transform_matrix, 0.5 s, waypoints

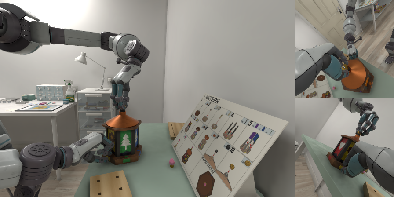R 542 -137 31, 47 48 -74, 52 53 67, 0, tips 21 44 153, 24 72 155, 9 54 93. L 601 -71 224, 1 0 -100, 39 92 0, 19, tips 21 -38 153, 34 -78 154, 8 -77 154. Base. Camera 657 -726 371, 7 98 -18, 100 -7 2
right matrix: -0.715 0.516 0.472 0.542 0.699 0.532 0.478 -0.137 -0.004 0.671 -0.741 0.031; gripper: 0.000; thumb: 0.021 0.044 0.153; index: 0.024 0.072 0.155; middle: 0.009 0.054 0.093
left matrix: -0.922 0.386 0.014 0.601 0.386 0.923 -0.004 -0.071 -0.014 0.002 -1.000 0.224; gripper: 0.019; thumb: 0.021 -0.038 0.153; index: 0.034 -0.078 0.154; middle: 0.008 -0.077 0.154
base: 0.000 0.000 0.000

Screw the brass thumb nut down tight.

right matrix: -0.714 0.520 0.469 0.542 0.700 0.534 0.474 -0.138 -0.004 0.667 -0.745 0.027; index: 0.024 0.067 0.153
left matrix: -0.174 0.985 0.010 0.601 0.985 0.174 0.002 -0.071 0.000 0.010 -1.000 0.224; gripper: 0.004; thumb: 0.023 -0.055 0.148; index: 0.033 -0.070 0.153; middle: 0.008 -0.070 0.151
